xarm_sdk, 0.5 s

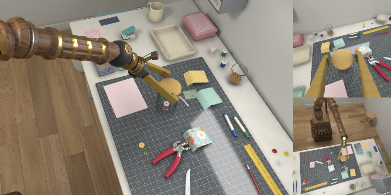R 1082 252 189, 66 -11 -74, -15 -99 0, 119. Camera 685 -383 1167, 24 52 -82, 94 -34 5
arm.set_servo_cartesian([1082.3, 251.9, 189.3, 179.7, -42.3, -8.5])
arm.set_gripper_position(721)

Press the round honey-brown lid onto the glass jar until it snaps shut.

arm.set_servo_cartesian([1034.0, 259.6, 247.6, 179.7, -42.3, -8.5])
